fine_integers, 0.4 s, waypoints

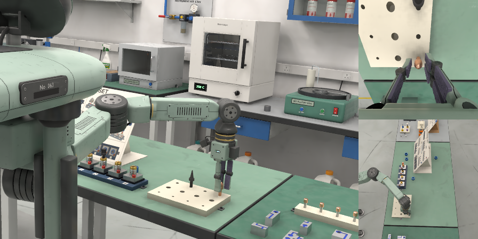R 783 -299 58, 0 0 -100, 97 -23 0, 30. Base. Camera -605 -614 584, 92 31 -22, 34 -94 7
78337,-29878,5840,24647,19474,-44,3038,0,0,0

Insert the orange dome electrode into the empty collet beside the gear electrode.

78359,-29930,5845,24651,19458,-43,939,0,3,2
